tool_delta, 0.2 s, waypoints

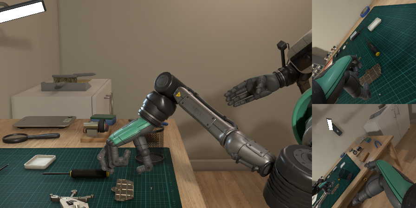R 277 168 1083, -65 32 -69, -65 23 72, 96, tips 15 -12 123, 21 106 124, 4 106 125, -13 107 122, -28 104 102. L -68 300 734, 1 99 -12, 100 -1 0, 31, tips 16 -15 108, 16 -79 109, 6 -44 74, -10 -41 66, -22 -39 60. Camera 1080, 0 18 98, 100 0 0

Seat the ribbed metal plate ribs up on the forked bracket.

R501499500 L474502504499500494501t500500500i500500500m500500500r500500500l500500500
